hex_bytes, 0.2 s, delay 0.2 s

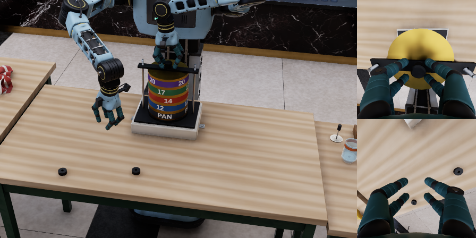R -224 985 1354, -12 99 11, 72 16 -68, 31, tips 18 -24 131, 19 24 130, -19 24 131, -19 -24 131. L -11 867 1568, 10 99 -3, -98 10 16, 31, tips 19 24 131, 19 -24 131, -19 -24 131, -19 24 131. Base. Camera 1145, 2 58 81, 100 -3 0

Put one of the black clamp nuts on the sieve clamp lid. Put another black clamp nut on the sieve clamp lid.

8047FE7FD800800800B7C8008008008008008008008008008008008009167F076F7E67EC6C2B93800800800800800800800800800800800800800800800
